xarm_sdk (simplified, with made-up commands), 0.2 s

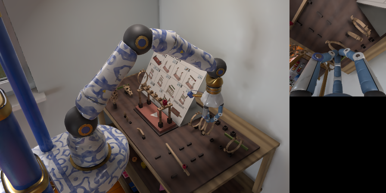R 551 -179 157, 0 0 -100, 100 6 0, 3, tips 0 -8 146, 10 5 147, -8 4 147. Base. Camera -122 -633 833, 48 66 -57, 78 -62 -6
arm.set_servo_cartesian([550.5, -179.0, 157.2, 179.9, -0.1, 93.3])
arm.set_gripper_position(15)
arm.move_thumb(0.0, -7.5, 146.2)
arm.move_index(10.2, 5.2, 146.6)
arm.move_middle(-7.9, 4.0, 147.1)
base.move(0.0, 0.0, 0.0)

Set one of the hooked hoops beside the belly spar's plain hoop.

arm.set_servo_cartesian([546.6, -152.8, 200.0, 180.4, -0.3, 92.3])
arm.set_gripper_position(0)
arm.move_thumb(0.0, -5.1, 144.8)
arm.move_index(5.0, 3.0, 144.3)
arm.move_middle(-1.9, 0.0, 143.1)
base.move(0.0, 0.1, 0.0)
